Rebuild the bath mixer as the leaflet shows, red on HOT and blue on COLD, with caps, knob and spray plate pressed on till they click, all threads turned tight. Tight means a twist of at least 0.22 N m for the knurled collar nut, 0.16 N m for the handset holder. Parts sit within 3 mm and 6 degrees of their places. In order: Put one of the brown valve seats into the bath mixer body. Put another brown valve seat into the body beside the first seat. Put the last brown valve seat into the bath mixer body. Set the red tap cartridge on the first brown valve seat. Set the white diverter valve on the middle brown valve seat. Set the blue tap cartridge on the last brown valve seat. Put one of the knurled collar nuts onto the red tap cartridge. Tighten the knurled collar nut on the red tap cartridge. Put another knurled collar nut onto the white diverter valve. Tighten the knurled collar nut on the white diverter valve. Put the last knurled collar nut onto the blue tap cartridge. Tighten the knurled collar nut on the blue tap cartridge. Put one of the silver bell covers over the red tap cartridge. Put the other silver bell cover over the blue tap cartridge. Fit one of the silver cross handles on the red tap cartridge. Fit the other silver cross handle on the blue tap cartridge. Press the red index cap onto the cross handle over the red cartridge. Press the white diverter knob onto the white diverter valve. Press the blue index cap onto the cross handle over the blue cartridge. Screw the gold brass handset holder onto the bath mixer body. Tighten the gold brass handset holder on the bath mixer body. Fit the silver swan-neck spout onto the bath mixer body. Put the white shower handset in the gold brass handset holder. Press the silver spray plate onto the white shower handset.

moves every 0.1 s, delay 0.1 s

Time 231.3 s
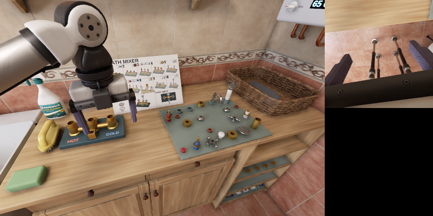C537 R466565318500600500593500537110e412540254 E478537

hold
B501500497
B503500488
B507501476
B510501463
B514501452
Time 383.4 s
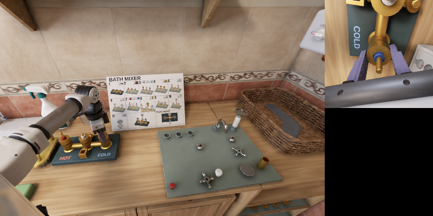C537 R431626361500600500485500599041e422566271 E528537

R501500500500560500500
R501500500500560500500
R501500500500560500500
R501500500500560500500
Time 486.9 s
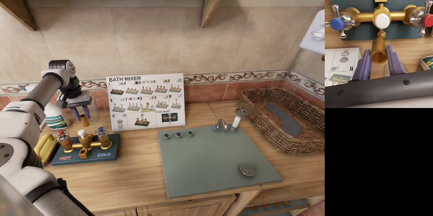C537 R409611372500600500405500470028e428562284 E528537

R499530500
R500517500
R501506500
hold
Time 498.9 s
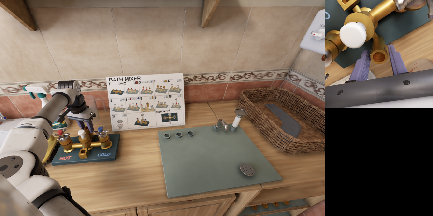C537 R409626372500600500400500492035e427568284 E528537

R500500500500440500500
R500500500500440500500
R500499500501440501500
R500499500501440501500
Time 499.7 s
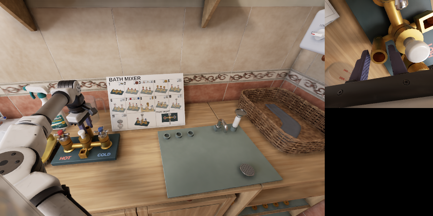C537 R409626372500600500506500400035e428565284 E528537

R500499500500440500500
R500500500500440500500
R500500500500440500500
R500500500500440500500
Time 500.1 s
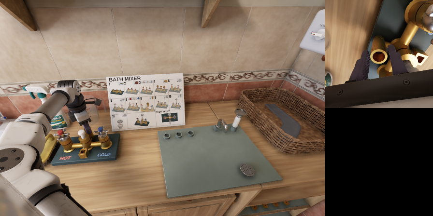C537 R409626372500600500578500437035e428563284 E528537

R500499500500444500465
R500500500500463500500
R500500500500488500500
R500500500500520500500
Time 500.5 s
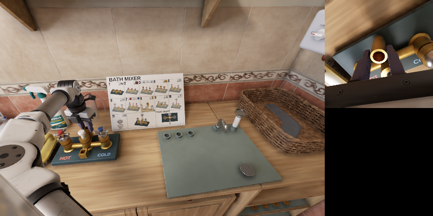C537 R409626372500600500599500485028e429562284 E528537

R500500500500545500500
R500500500500558500500
R500500500500560500500
R500500500500560500500
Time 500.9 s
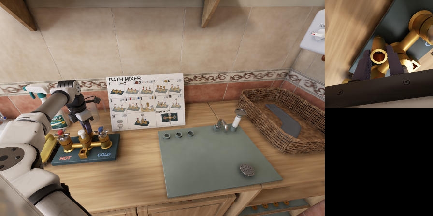C537 R408626372500600500558500419028e428563284 E528537

R501500500500560500500
R501500500500560500500
R501500500500560500500
R501500500500560500500
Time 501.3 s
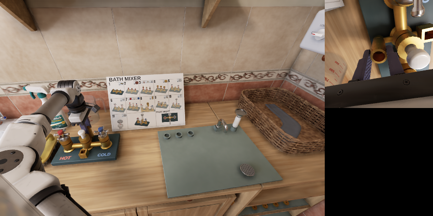C537 R409626372500600500490500401028e428565284 E528537

R501500500500560500500
R501500499500560500500
R501500499500560500500
R501500499499560500500
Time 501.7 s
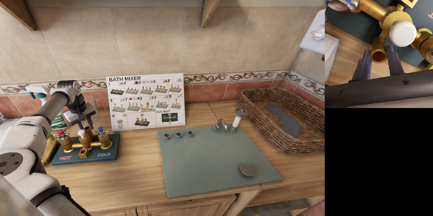C537 R409626372500600500414500449028e427567284 E528537

R501500499499560500500
R501500499499560500500
R500500499500560500500
R500500499500560500500
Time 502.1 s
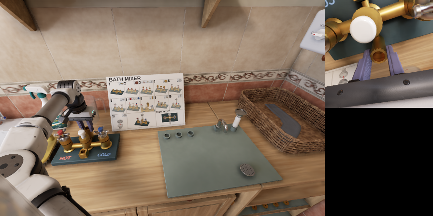C537 R409626372500600500402500518028e427568284 E528537

R500500499500560501500
R500500499500560501500
R500500499499560501500
R500500499499560500500
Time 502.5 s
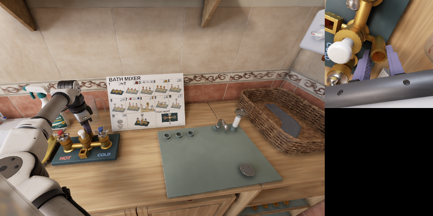C537 R409626372500600500456500590028e427569284 E528537

R500500499500560500500
R500500499500560500500
R500500500499560500500
R500500500499560500500
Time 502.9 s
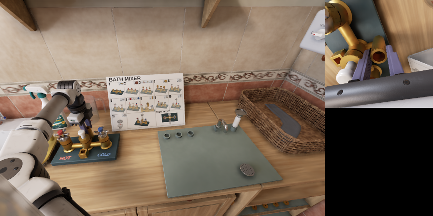C537 R409626372500600500526500596028e427570284 E528537

R500500500500560500500
R500499500500560500500
R500499500500557500510
R500499500500537500507
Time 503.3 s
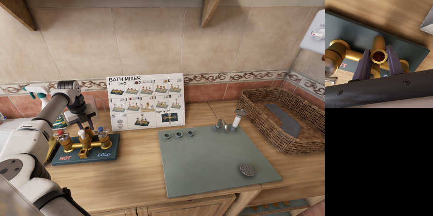C537 R409626372500600500588500547028e427571283 E528537

R500499500500516501500
hold
hold
hold
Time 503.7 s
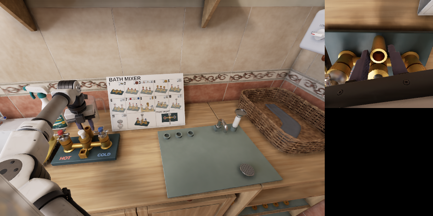C537 R409626372500600500594500534035e427571283 E528537

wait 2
R500500500500478499500
R500500500500457499500
R500500500500445500500
R500500500500444500500
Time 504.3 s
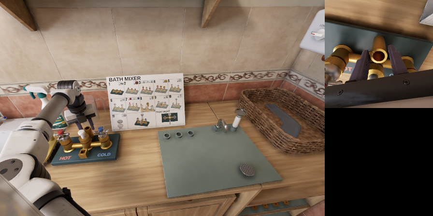C537 R409626372500600500569500573035e427570284 E528537

R500500500500444500500
R500500500500444500500
R500500500500444500500
R500500500500444500500
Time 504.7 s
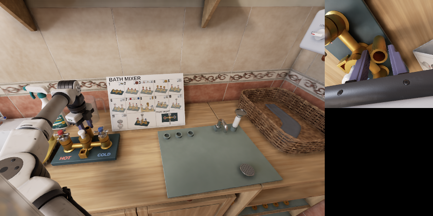C537 R409626372500600500508500600035e427569284 E528537

R500500500501444500500
R500500500501444500500e499500499
R500500500500443500500
R500500500500444500500
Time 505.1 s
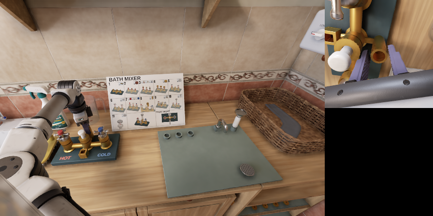C537 R409626372500600500436500577035e427569284 E528537

R500500500500444500500
R500500500500444500500
R500500500500444500500
R500500500500444500500
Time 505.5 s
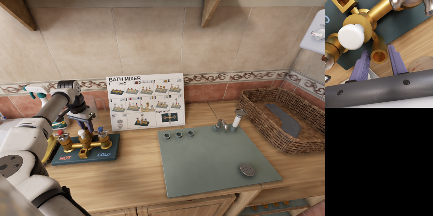C537 R409626372500600500400500500035e427568284 E528537

R500500500501444500500
R500499500501444500500
R500500500500444500500
R500500500500444500500
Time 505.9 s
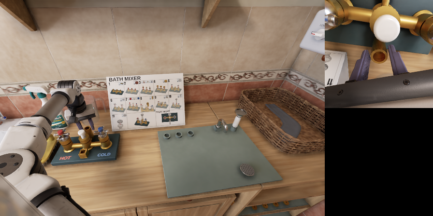C537 R409626372500600500428500430035e427566284 E528537

R500500500500444500500
R500500500500443500500
R500500500500443500500
R500500500500444500500e500499500
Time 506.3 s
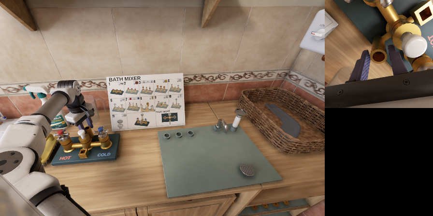C537 R409626372500600500488500401035e428565284 E528537

R500499500500444500500
R500500500500448500465
R500500500500466500500
R500500500500490500500
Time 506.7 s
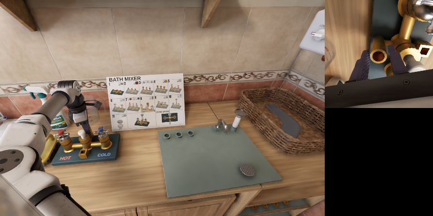C537 R409626372500600500558500418035e428564284 E528537

R500500500500520500500
R500500500500543500500
R500500500500555500500
R500500500500558500500
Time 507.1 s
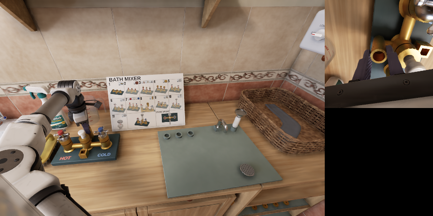C537 R409626372500600500519500402028e428565284 E528537

R500500500500558500500
R500500500499558500500
R500500500500558500500
R500500500500558500500
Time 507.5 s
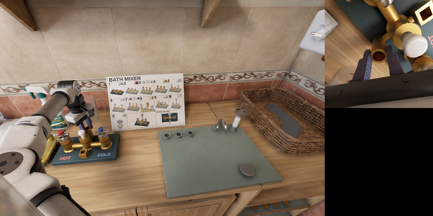C537 R409626372500600500451500413028e427567284 E528537

R500500500500558501500
R500500500500558500500
R500500500499559500500
R500500500499559501500
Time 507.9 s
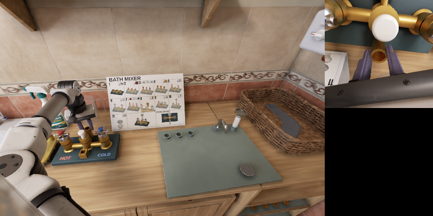C537 R409626372500600500401500485028e427568284 E528537

R500500500499558500500
R500500500500558500500
R500500499500558501500
R500500500500558501500
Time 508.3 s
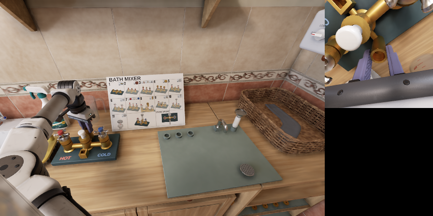C537 R409626372500600500415500552028e427569284 E528537

R500500500500558500500
R500500500500558500500
R500500500500558500500
R500500500500557500500
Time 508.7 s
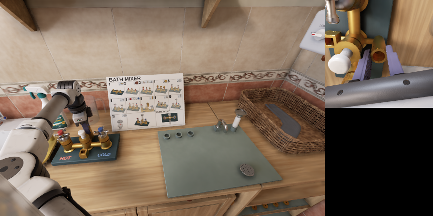C537 R409626372500600500488500599028e427570284 E528537

R500500500500548501500
R500500500500537501500
R500500500500531500500
R500500500500530500500
